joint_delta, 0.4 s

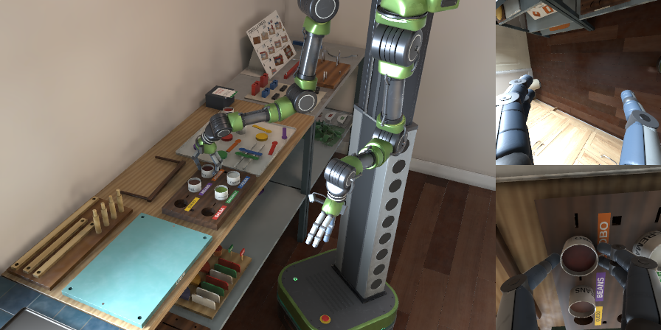R joints 6 1 85 -30 -59 -127, 506 -312 58, -1 1 -100, -66 75 1, 54, tips 0 -36 145, 12 36 146, -12 36 146. L joints 26 -17 120 5 -109 6, 385 358 166, 50 24 -83, -69 -46 -55, 126, tips 0 75 145, 12 -74 147, -12 -74 147. Torso joints 816. Base. Camera 1135 1395 1305, -36 -75 -56, -90 43 0

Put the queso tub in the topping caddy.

R501498523507482486511t500494500i500506500m500506500 B500500500
